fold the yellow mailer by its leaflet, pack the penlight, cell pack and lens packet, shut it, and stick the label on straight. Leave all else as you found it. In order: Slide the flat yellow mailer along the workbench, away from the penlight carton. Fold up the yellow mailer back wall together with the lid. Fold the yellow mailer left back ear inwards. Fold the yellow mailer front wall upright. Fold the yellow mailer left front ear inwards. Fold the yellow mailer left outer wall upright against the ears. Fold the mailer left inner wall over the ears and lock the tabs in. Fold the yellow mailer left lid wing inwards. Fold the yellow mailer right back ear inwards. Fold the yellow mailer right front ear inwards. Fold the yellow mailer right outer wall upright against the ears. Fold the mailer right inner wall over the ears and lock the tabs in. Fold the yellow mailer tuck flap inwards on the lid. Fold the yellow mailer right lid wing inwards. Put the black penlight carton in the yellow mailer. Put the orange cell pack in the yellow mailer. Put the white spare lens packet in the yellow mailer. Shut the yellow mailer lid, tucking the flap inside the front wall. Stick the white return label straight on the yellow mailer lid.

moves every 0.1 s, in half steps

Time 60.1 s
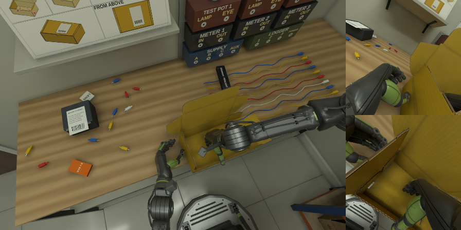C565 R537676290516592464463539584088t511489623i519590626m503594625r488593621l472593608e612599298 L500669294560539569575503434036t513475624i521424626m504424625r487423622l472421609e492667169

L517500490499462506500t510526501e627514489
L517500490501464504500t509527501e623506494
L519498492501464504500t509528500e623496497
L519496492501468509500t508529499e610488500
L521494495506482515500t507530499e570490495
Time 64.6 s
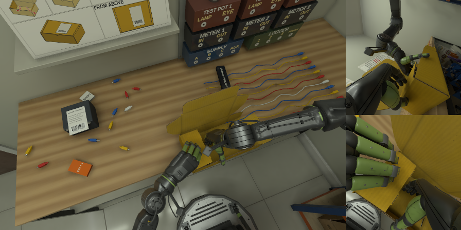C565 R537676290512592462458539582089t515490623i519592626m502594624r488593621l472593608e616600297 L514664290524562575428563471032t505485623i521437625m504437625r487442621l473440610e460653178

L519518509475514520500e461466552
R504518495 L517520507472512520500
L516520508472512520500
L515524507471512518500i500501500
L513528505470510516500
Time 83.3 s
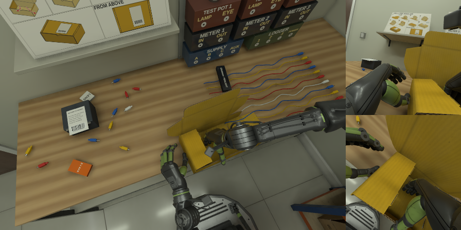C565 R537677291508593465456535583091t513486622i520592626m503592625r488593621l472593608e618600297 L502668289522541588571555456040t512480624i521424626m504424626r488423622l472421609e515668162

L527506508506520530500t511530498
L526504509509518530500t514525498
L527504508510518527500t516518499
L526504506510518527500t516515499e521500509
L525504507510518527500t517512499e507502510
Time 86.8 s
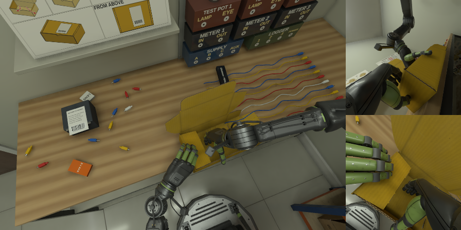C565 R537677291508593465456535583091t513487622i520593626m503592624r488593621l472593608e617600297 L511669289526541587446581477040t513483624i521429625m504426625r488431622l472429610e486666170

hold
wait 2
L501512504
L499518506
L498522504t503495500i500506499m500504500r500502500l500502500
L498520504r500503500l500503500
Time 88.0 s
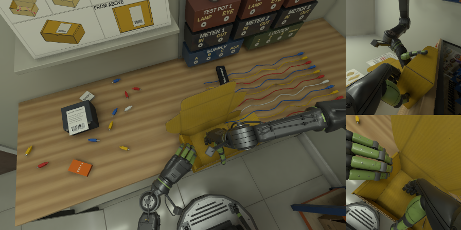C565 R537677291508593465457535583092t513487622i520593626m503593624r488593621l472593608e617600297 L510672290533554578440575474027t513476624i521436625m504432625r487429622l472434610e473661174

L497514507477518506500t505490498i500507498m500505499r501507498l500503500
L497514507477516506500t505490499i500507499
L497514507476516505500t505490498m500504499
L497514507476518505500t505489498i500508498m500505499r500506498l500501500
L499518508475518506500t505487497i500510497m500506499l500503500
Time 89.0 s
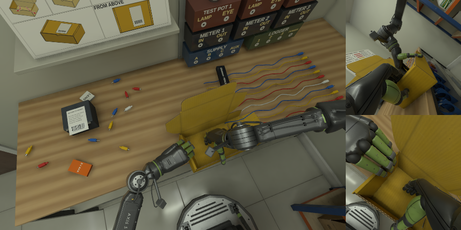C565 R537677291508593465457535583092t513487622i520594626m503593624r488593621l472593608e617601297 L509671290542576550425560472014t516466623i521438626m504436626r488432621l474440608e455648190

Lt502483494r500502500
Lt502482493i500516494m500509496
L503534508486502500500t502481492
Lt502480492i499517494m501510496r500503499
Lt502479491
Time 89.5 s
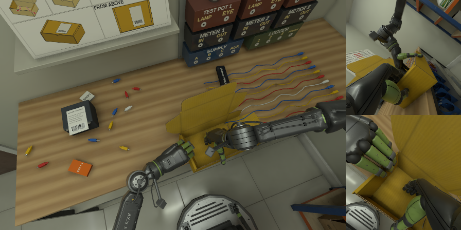C565 R537677291508593465457535583092t513487622i520594626m503593624r488593621l472593608e617601297 L509671290541576550425559472012t516465622i522439626m504437626r488433621l474440608e455648190

hold
L503528508t503477490i499518493m500510496e510506510
L503520508
L505514507t503475489i498519492m500511495r500503499
L503510505t503472487i497521491m500513495l498504501
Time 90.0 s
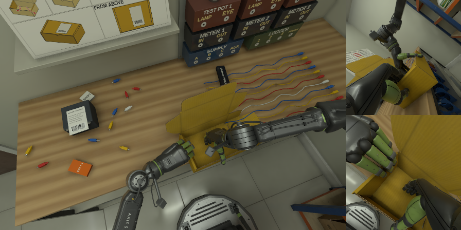C565 R537677291508593465457535583091t513487622i520594626m503593624r488593621l472593608e617600297 L509670290541577549425559471012t516465623i522440626m504438626r488434621l475441608e455648190

L503506505t503470486i498522491m500513495l498504501
L502502506
Lt505467484i500522491m500512494r500502500
L503504505
hold
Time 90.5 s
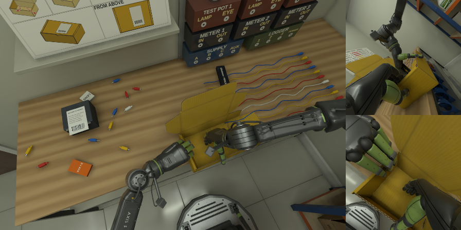C565 R537677291508593465457535583092t514487622i520593626m503593624r488593621l472593608e617600297 L509670290541578547424558470010t515466623i522442626m503440626r488435621l474445609e454647190

Lt505466483r500503500
hold
hold
L503510505503496508500t504473488i499517493m501509496
L505514504511490519500t503480493i499512495m501507497r500501500
L507514503513488525500t502485495i499510496m501506497
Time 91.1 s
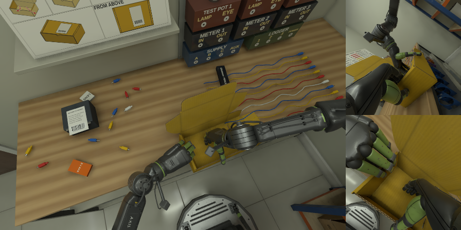C565 R537677291508593465457535583092t514487622i520593626m503593624r488593621l472593608e617600297 L509670290530578554420552470010t515466623i521441626m504439626r487436622l473445609e453646189

L507518503516486526500t501489497i499508497m501505498
L504520502516486526500t501492498i500507498
L504522502516486526500t501494498i500507498m500504498
L504522502517486527500t501495499i500506498r500501500
L504522502517488527500t502496499r500499500
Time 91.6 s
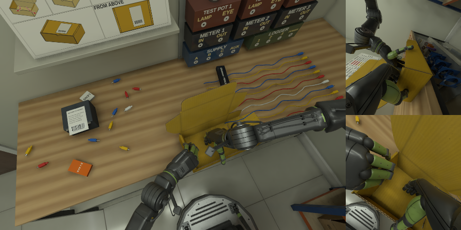C565 R537677291508593465457535583092t514487622i520594626m503593624r488593621l472593608e617600297 L510672290504572570413536467012t514467623i521440626m504439626r487436622l473445609e453646184

L502522503516488526500t502496500m500504499r500501500
L501522504515486524500t502496500
L498518504509490516500i499506499m500503500
hold
Lr500501500
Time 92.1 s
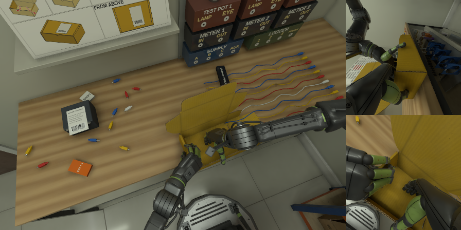C565 R537677291508593465456535583092t514487622i520594626m503593624r488593621l472593608e617600297 L510673290489564576411528464013t513468624i521440627m503439626r487438622l473445609e462654179

Lt503496499i500506498
Lt504492498i500507498
Lt505480492i500513495m501506497r500503499
Lt507468485i499520492m501510496r501504499
Lt507465482i498522490m501511495r501505498
Lt507466483m501512495l500501500
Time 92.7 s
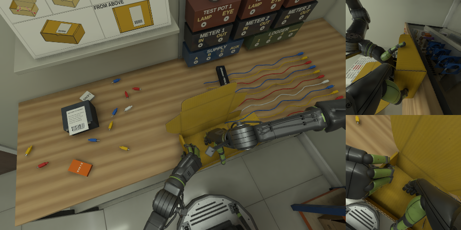C565 R537677291508593465456535583092t514487622i520594626m503593624r488593621l472593608e617600297 L510673290489564576411527464008t514465622i522443626m504440626r488438621l473445609e462654179

Ll500502500
L498506504
hold
L497504502
L497502502
Lt508466483
L500500503
hold
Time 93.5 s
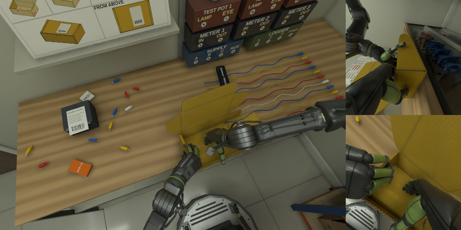C565 R537677291508593465456535583092t514487622i520593626m503593624r488593621l472593608e617600297 L510673290488565576411527464008t514464623i522443626m505441626r488439621l473447609e462654179

hold
hold
L498502504
L496502505
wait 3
L496500505t509466482i497520491r500504499
L496498505
L496496505
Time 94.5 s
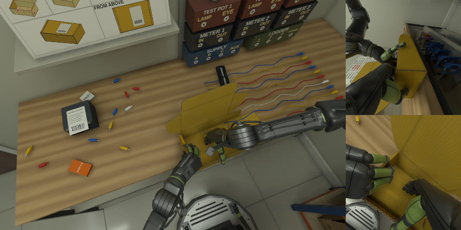C565 R537677291508593465456535583092t514487622i520593626m503593624r488593621l472593608e617600297 L510673290489565575411527464008t515464623i516442625m505441626r488438621l473447609e462654179

Li503522491
hold
L496496505
Lt507466482i498520491
hold
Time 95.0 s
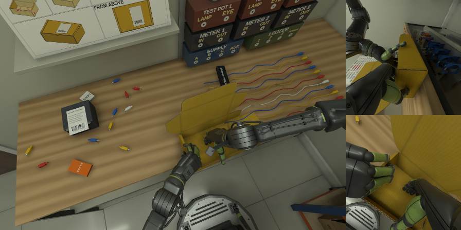C565 R537677291508593465456535583092t514487622i520593626m503593624r488593621l472593608e617600297 L510673290489565575411527464008t517465623i521443626m505441626r488438621l473447609e461654180

hold
hold
L498502504t507468483r500504499
L497506502t506471486i502519492m499510496
L497510502t506472487i503518492m499509496
L496514505t506474488i503517493
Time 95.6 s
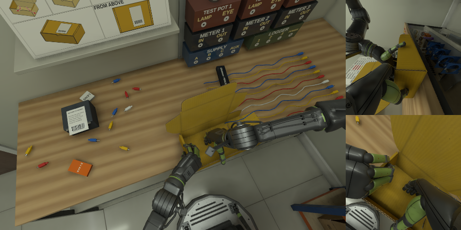C565 R537677291508593465456535583092t514487622i520594626m503593624r488593621l472593608e617600297 L510673290489564576411527464008t515465623i521443626m503441626r487438622l473447609e462654179

L496516505t506475489i502516494m501508497
L497520502t505476490i499513495
L497522502
L498524504t506477490i498513495r500504499
L498526504
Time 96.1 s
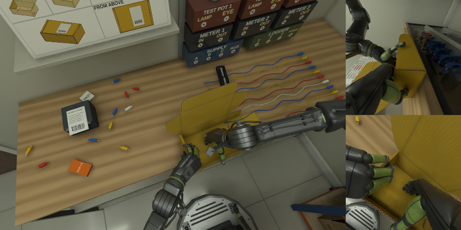C565 R537677291508593465456535583092t514487622i520594626m503593624r488593621l472593608e617600297 L510673290489563577411528464008t515464623i522442626m504440626r487438622l473447609e462654179

L498528504t506478491e497498502
L498530504t503480492i498516494m501510496
L498530504
hold
L496528505
hold
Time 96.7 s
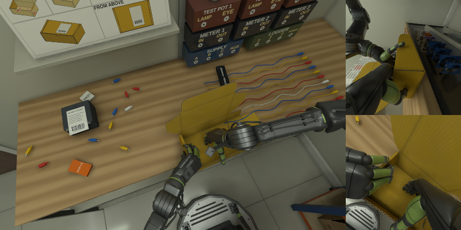C565 R537677291508593465456535583092t514487622i520594626m503593624r488593621l472593608e617600297 L510674290489563577411528464007t512464622i521443626m504440626r487438622l471447610e461654179

hold
L496516505492500503500t505482494i499515494m500509496
L496506505491500509500t505483494i499514494
L498502504490500514500t505484495i500514495l501499500
L498502504492500516500i500513495m500508497
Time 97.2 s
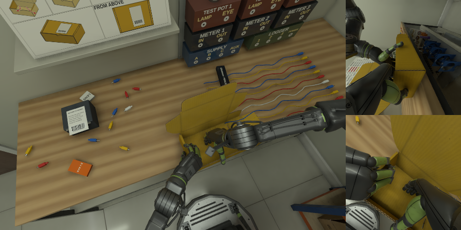C565 R537677291508593465456535583091t514487622i520594626m503593624r488593621l472593608e617600297 L510674290485565575409521463008t513465623i521442626m504441626r487439622l472448609e463654180

L498506504493500510500t503483495
L497510502t502483494m500507497r501501500
L497514502498500501500
L497518502
L497520502t502484494
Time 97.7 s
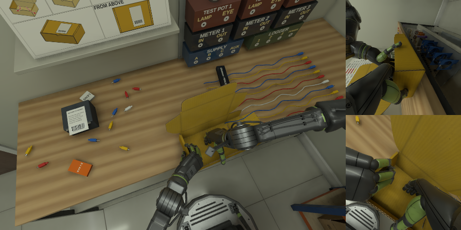C565 R537677291508593465456535583092t514487622i520594626m503593624r488593621l472593608e617600297 L510674290482565574409517463008t513465623i521442626m503441626r488440622l472446609e464655181

L497524502
L495526503
L495528503
L495532503l503501500
L495534503t505485495r500503499l502501500
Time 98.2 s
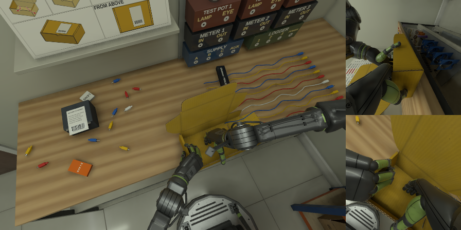C565 R537677291508593465456535583092t514487622i520594626m503593624r488593621l472593608e617600297 L510675290482564575409517463007t511465622i521443626m503441626r488440622l470446610e464656181

L495536503
L495538503
hold
hold
hold
L495526503t508475490i499517493m501509496r500504499
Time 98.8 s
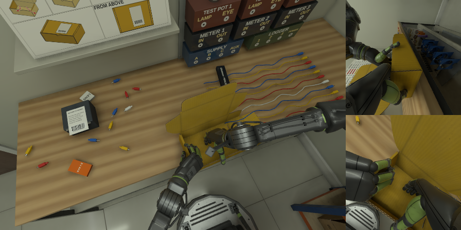C565 R537677291508593465456535583092t514487622i520594626m503593624r488593621l472593608e617600297 L510675290482563575409517463007t510465622i521443626m503442626r488440622l468447610e464656180

L494518502t509468485i499521491m501511495r500505498l505501499
L495512503t509468484i498522490e492494506
L495508503t509467484i500523490m501512495r501505498l505502499
L495504503
L497504502
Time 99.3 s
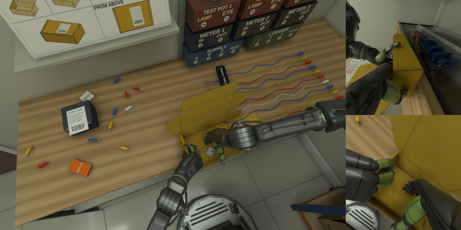C565 R537677291508593465456535583091t514487622i520594626m503593624r488593621l472593608e617600297 L510675290482565573408516463006t512464623i521444626m504443626r488441621l469447609e463655181

L497504502
L497502502
hold
hold
Lt507467483m501512494r500504499l502501500
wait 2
L497508502
L497514502
L497520502
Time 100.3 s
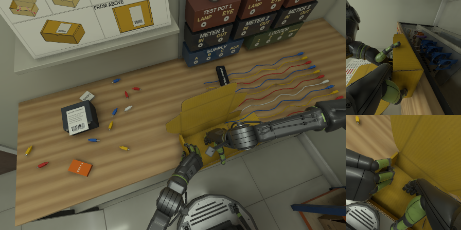C565 R537677291508593465456535583091t514487622i520594626m503593624r488593621l472593608e617600297 L510675290482565574408516463005t511464622i521444626m504443626r487441622l468447609e463655181

L497524502
L497528502
L497532502i499521490r501505498l504502500
L497536502
L497540502
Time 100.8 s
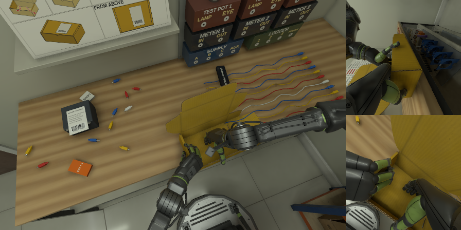C565 R537677291508593465456535583092t514488622i520594625m503594624r488593621l472593608e617600297 L510675290482563575409517463004t510463622i520445626m504443625r488441622l467447610e464655180

L497542502
L495544503
L495544503
hold
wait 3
L495534503
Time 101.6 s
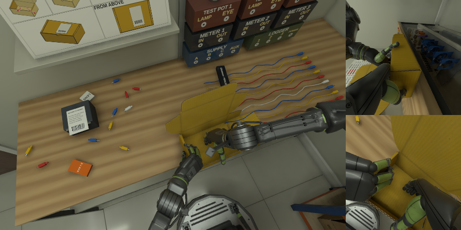C565 R537677291508593465456535583091t514488622i520594625m503594624r488593621l472593608e617601297 L510676290482563576409517464004t509463622i520445625m504443625r488441622l466447610e464656180

L495522503
L495514503
L495508503e492494506
L494504502
L492502503
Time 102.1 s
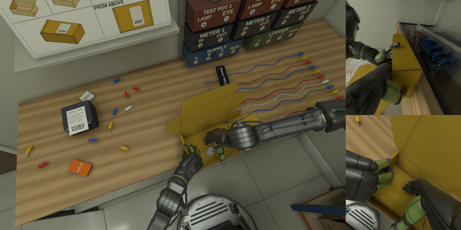C565 R537677291508593465456535583091t514487622i520594626m503593624r488593621l472593608e617600297 L510675290482565574408516463005t510463622i520444626m504443626r488441622l467447610e463655181

L492500503
hold
L492500503
hold
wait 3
L494508502
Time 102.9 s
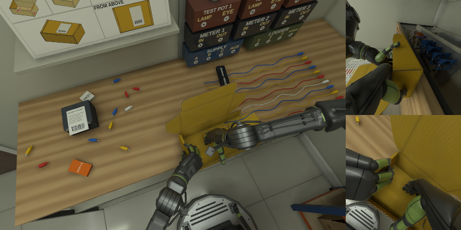C565 R537677291508593465456535583091t515487622i520594626m503593624r488593621l472593608e617600297 L510675290482566573408516463005t511463622i520444626m504443626r488441622l467447610e463655181

L494516502t508468484i499522489l504501499
L494522502
L494528502
L496532501
L496536501i498521490l507503499
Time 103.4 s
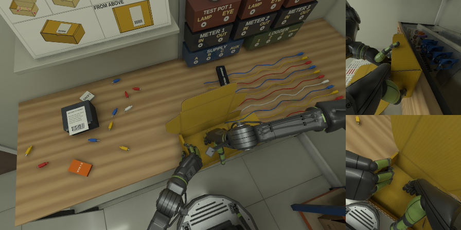C565 R537677291508593465456535583091t515488623i520594625m503594624r488593621l472593608e617600297 L510675290482564575409517463004t509463622i521445625m504443625r488441622l466446609e464655180

L494540502
L494542502
hold
hold
Lt509475490i497516493m500509496r500504499
L496542501t508480493i497513495m500508497r500503499l507503499
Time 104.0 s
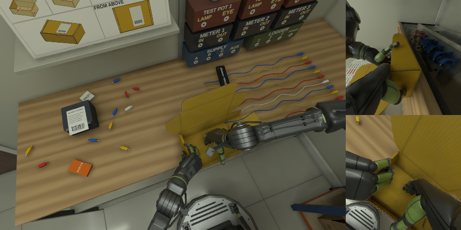C565 R537677291508593465456535583091t515488623i520595625m503594624r488593621l472593608e617600297 L510676290482563575409518463004t509463622i522445625m504443625r488441622l465446609e464655180

L494544502t508484495i498511495m500507497
L494544502t508487496i499510496m501506497
L494546502t508489497i499509497m501505498r500502499l508502500
L494548502t508490498i499508497
L494548502t507491498i500507497
L494550502t507491498m500504498r500501500
Li500506498
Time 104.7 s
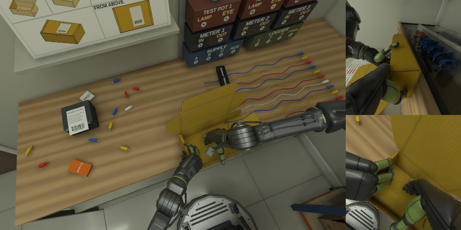C565 R537677291508593465456535583091t515488623i520595625m503594624r488593621l472593608e617601297 L510676290483564575409518464007t510466623i521445625m504443625r487441622l463446609e464655180

L493550500t506491498
hold
Lt506492498m500504499
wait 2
L491538501
L491524501t505493498i499505498e494498502
L491512504489500505500m501503498
L492500506487500509500
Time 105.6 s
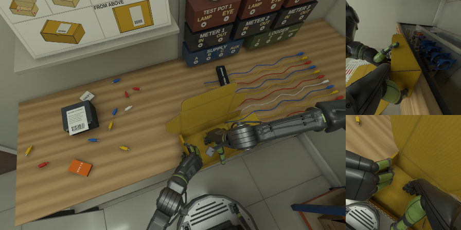C565 R537677291508593465456535583091t515488622i520594626m503593624r488593621l472593608e617601297 L510676290481566573408514463008t514466623i521443626m504442626r487440622l464447609e463655181

L494490509480500514500
L495484513474500518500t501494499i500508498l507500500
L493490515469500508500t499494499m500504499l503498501
L492498516465500493500
L490502514464500487500r500501500l499499500
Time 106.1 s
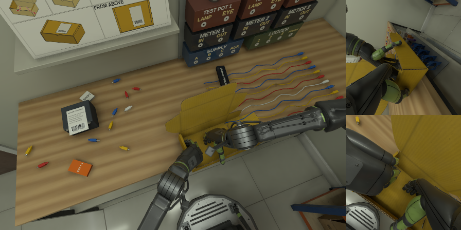C565 R537677291508593465456535583091t515488623i520594625m503593624r488593621l472593608e617600297 L509674291479582554407500463007t516466624i521444626m504443625r487442621l469446610e463654194

L489506515464500487500
L488508518465500485500i499507497m500502499l498501500e495478552
L488510518465500485500
L489512515465500485500
L489512515465500485500
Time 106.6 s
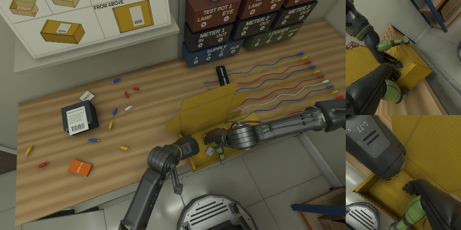C565 R537677291508593465456535583091t515488623i520595625m503594624r488593621l472593608e617600297 L508676294491597524407501463006t515466624i521445625m504444625r487442621l466446610e463649208

L491508511479500491500
hold
Lt498494498i500505499m500501500r500501500
hold
Lt499496499i500504499
L498506504t500499500i500501499m500501500l500501500
R504526495 L498508504t500501500i500499499m500499499r500498500l500499500
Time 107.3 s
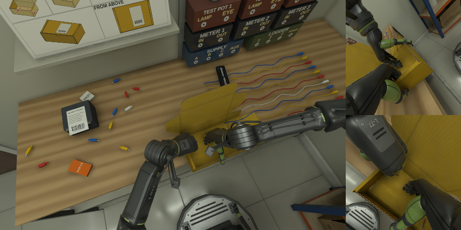C565 R537677291508593465456535583091t515488623i520594625m503594624r488593621l472593608e617600297 L508677294494598519407501463006t514466624i521445626m504444625r487443621l467446610e464647212

L500508503t500503500i500497500m500497500r500496500l500497500
R504524495 Li500497500m500496500r500496500
L501502502r500497500
Li499500500l500498500
Lt500499500
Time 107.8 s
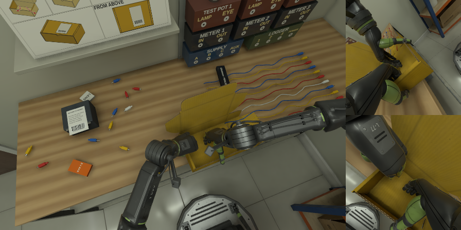C565 R537677291508593465456535583091t515487622i520594626m503593624r488593621l472593608e617600297 L508677294494598518407501463013t514469624i521440626m504440625r487439621l467442610e464648212

hold
Li500501499
hold
Lt501498500i500502499
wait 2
Lt501498499
hold
Li500503499
hold
L498500501
R503516490488506494500t500518504i501498501m501502501 Lt500501500i501500500m500505500r500505500l506506499
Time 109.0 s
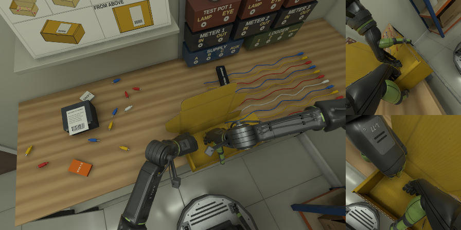C565 R537677291508593465456535583091t515487622i520594626m503593624r488593621l472593608e617600297 L508678294494598519407501463012t515468624i521440625m504440625r487439621l467441610e464648212

R501502484484518492500t501532503i500491501m501499501 L496498501t500501501
R500494483488520496500t502546501i500482501m501493501 L494494499m500500499r500506500l504504499
R498494487500512507500t504545497i499482500m500491500 L496494498t502486496i499507498m500502498l501499499
R499496488513506515500t503533493i500484498m500488499r500497500l500498501 L500494497t504468488i499514495m500505497
R498502487519506523500t505532486i500475493m500476497r500485500l500487501 L505494497500500500500t507458480i499519492m500509496
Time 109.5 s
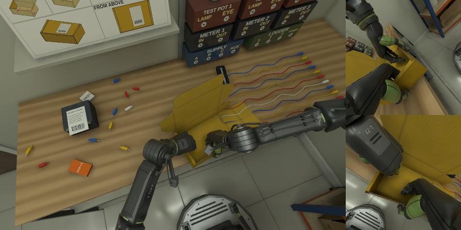C565 R536675289500593464465534587029t515536623i520574626m504585625r488592621l472593608e618601297 L507677295494598518407501463005t515463623i521442625m504444624r487445622l472445609e463647212

R497506485521506527500t500481502i501501500m500490501r500485500l500487502 Lt505469484i499519491l501500500
R492508486522504528500t500471504i501508501r500488500e521530492 L505498497t504469484i498522490m501508497r500502500l501501500
R491506487518502522500t501465505l500496500e511522495 Lt502470484i496523489
Rt500489501e505514497 Ll500501500
Rt500502500 Lm500509496r501506498
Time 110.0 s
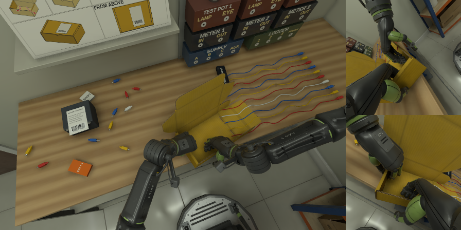C565 R534677286480596480464512592049t515511624i521574625m504575625r488576621l472578610e623607296 L507677295494598518407501463003t517461623i523442625m504445624r487446622l473445609e463648212

Rt500507500
R500498497501500502500
R494500492506500508500 L503496498
R487502485513500515500 L503492498
R483504480517500520500 L503490498
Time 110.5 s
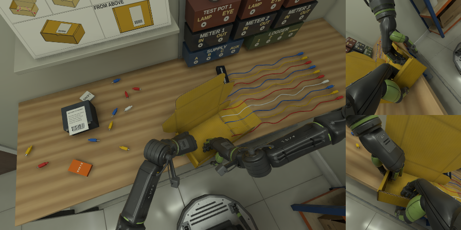C565 R532678285475595484463505593042t516518624i521574625m504575625r488576621l472578610e624610295 L507676295494598518407501463003t517462623i523443625m503445624r488448622l473445609e463647212

R483504480515500521500 L503492498
R490502485509500513500 L503494498t501469484r501503498l500501500
R497502492503500505500
hold
hold
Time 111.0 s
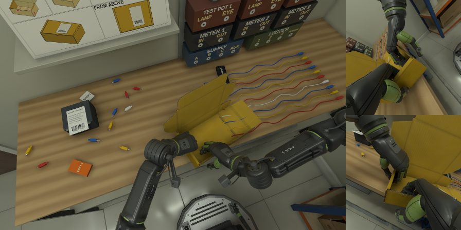C565 R529678283465593492463494593042t516518624i521574625m504575625r487576621l472578610e624616293 L508676294494598518407501463003t517462623i523443625m503445624r488448621l473446609e463647212

R490502490500500503500
R480502482501500504500r500499501
R475502481500500503500e471508501
R475500481496500501500
R476500483492500499500
